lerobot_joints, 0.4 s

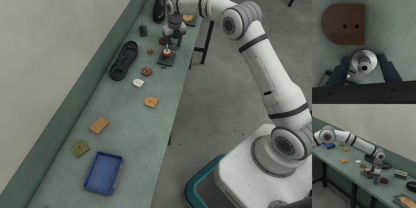R joints 7 54 61 0 66 11, 750 -87 13, -1 0 -100, -31 -95 1, 54. Torso joints 444. Camera 105 509 736, 46 -33 -82, -60 -80 -1
{"j1.pos": 7.1, "j2.pos": 54.1, "j3.pos": 60.8, "j4.pos": -0.4, "j5.pos": 65.6, "j6.pos": 11.0, "grip.pos": 49, "t1.pos": 443.7}

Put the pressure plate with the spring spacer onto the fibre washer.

{"j1.pos": 7.1, "j2.pos": 53.9, "j3.pos": 60.7, "j4.pos": -0.4, "j5.pos": 66.0, "j6.pos": 11.0, "grip.pos": 37, "t1.pos": 443.7}
